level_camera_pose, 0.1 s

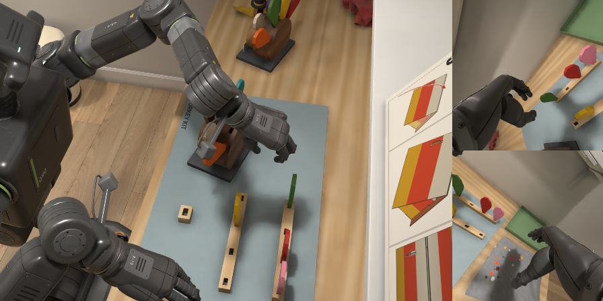R -110 781 325, 0 100 0, 98 0 -19, 96, tips 15 -12 123, 21 106 124, 4 106 125, -13 107 122, -28 104 102. L 87 794 627, 9 95 30, -96 0 29, 30, tips 15 -24 124, 24 -69 125, 6 -69 125, -10 -40 66, -21 -39 60. Base. Camera 1073, 0 78 62, 100 0 0
R472695331500600500598500481096t500500500i500500500m500500500r500500500l500500500 L522698407509595530404500529030t500500500i500500500m500500500r500500500l500500500 B500500500

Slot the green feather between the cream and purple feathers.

L531708410506598521403500525030t500501500m499499500l500500501
